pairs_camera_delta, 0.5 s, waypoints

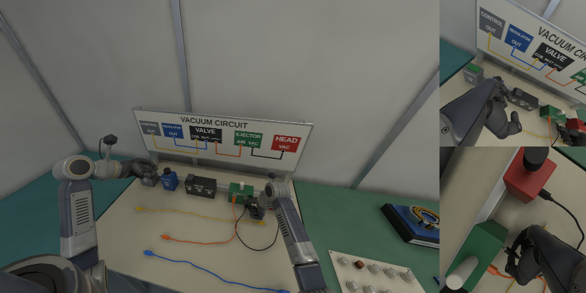R 120 288 706, -75 27 60, 58 70 41, 2, tips 18 34 107, 18 57 108, 6 45 63, -10 43 56, -22 42 51. L -240 101 569, 81 42 40, 29 29 -91, 15, tips 17 -26 106, 17 -68 108, 6 -43 74, -10 -40 66, -22 -39 60. Base. Camera 681, 0 -82 -57

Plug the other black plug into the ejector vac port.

R: position x=+1 y=-3 z=+4 grip=-2 thumb thumb_x=+3 thumb_y=+21 thumb_z=-14 index index_x=+5 index_y=-21 index_z=-16 middle middle_x=+0 middle_y=+0 middle_z=+0 ring ring_x=+0 ring_y=+0 ring_z=+0 little little_x=+0 little_y=+0 little_z=+0 | L: thumb thumb_x=-1 thumb_y=+0 thumb_z=+0 index index_x=+0 index_y=+0 index_z=+0 middle middle_x=+0 middle_y=+0 middle_z=+0 ring ring_x=+0 ring_y=+0 ring_z=+0 little little_x=+0 little_y=+0 little_z=+0
